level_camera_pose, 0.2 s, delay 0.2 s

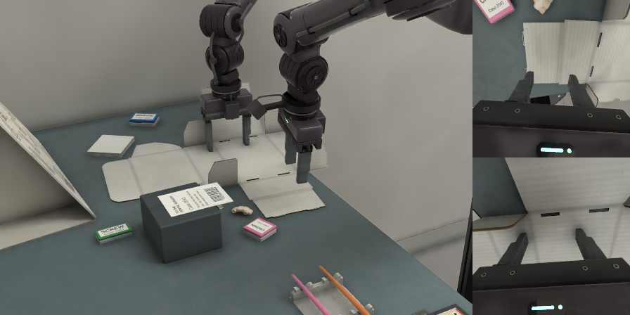R -38 600 1270, 0 100 1, 95 0 31, 77. L 98 539 1024, -3 99 13, -25 -14 96, 55. Base. Camera 614, -1 45 89, 100 3 0
R491650568500600501595500531077 L525635506497599513475486596055 B500500500

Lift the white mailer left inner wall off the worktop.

R491653568500600500595500530078 L524636499498600509477491597055
